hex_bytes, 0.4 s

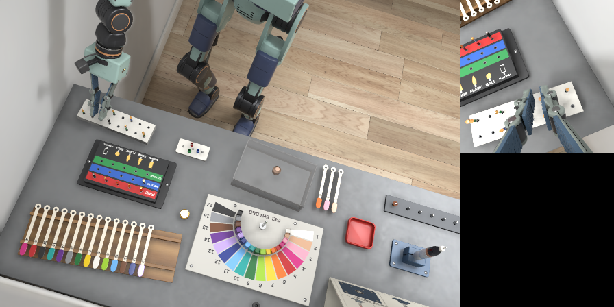R -230 1087 542, -21 87 -44, -91 -1 41, 13. Base. Camera 1161, 11 92 37, 99 -11 0

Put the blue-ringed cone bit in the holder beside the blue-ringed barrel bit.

7798008F5800800800E7D800800800
